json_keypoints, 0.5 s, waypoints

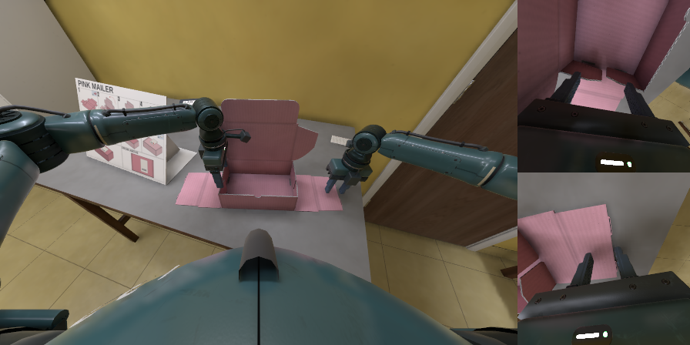R 458 -260 865, -1 9 -100, -1 -100 -9, 40. L 478 118 923, 1 0 -100, -100 2 -1, 80. Base. Head 0 48. Camera 105 -1 1339, 67 0 -74, 0 -100 0
{"right": {"points": [458.6, -271.0, 984.7, 457.9, -230.6, 867.9, 457.4, -290.3, 862.6]}, "left": {"points": [476.9, 118.7, 1043.5, 428.2, 119.1, 923.0, 527.8, 117.5, 923.9]}, "base": [0.0, 0.0, 0.000], "head": [0.000, 0.836]}

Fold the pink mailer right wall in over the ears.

{"right": {"points": [459.9, -275.9, 967.6, 459.3, -235.4, 850.8, 458.4, -295.1, 845.4]}, "left": {"points": [479.0, 119.8, 1029.4, 428.4, 120.6, 909.6, 528.4, 119.3, 909.2]}, "base": [0.0, 0.1, 0.000]}
